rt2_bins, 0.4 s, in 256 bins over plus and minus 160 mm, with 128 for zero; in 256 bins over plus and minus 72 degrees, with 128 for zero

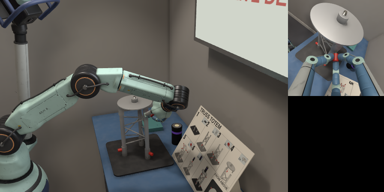R 484 290 267, -49 60 -63, 80 59 -6, 11, tips 0 -14 145, 10 7 146, -12 7 145. Base. Camera 622 -834 858, -14 91 -40, 99 13 -4

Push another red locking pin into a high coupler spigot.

0 120 134 128 128 128 128 255 128 128 128 128 128 128 128 128 128 128 128 128
